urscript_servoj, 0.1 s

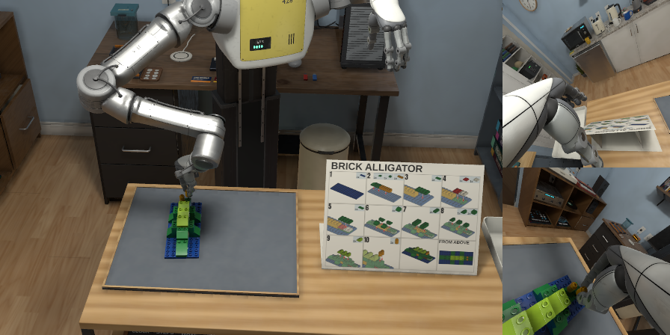R joints 37 69 -63 123 95 -101 -129, 360 -364 95, -5 1 -100, -98 -19 5, 3, tips 16 36 134, 17 62 135, 7 49 68, -11 47 60. L joints 99 59 -61 125 79 -95 87, 578 97 552, 0 0 -100, -100 0 0, 104, tips 9 10 133, 25 -112 135, 6 -113 135, -11 -113 131. Torso joints 831. Base. Camera 1781 -711 1222, -76 29 -58, 36 93 1
servoj([0.6532, 1.2020, -1.1004, 2.1551, 1.6541, -1.7661, -2.2524]) # right
rq_move(248) # right
set_thumb([0.016, 0.036, 0.134]) # right
set_index([0.017, 0.062, 0.135]) # right
set_middle([0.007, 0.049, 0.068]) # right
set_ring([-0.011, 0.047, 0.060]) # right
servoj([1.7201, 1.0278, -1.0677, 2.1902, 1.3859, -1.6666, 1.5220]) # left
rq_move(0) # left
set_thumb([0.009, 0.010, 0.133]) # left
set_index([0.025, -0.112, 0.135]) # left
set_middle([0.006, -0.113, 0.135]) # left
set_ring([-0.011, -0.113, 0.131]) # left
set_torso([0.831])
set_base([0.000, 0.000, 0.0000])

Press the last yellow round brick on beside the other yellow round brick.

servoj([0.6401, 1.1925, -1.1102, 2.1406, 1.6301, -1.7561, -2.2623]) # right
rq_move(255) # right
set_thumb([0.019, 0.063, 0.123]) # right
set_index([0.023, 0.035, 0.123]) # right
set_middle([0.007, 0.048, 0.068]) # right
set_ring([-0.011, 0.046, 0.060]) # right
servoj([1.7204, 1.0280, -1.0673, 2.1910, 1.3866, -1.6669, 1.5227]) # left
set_base([0.000, 0.000, -0.0003])
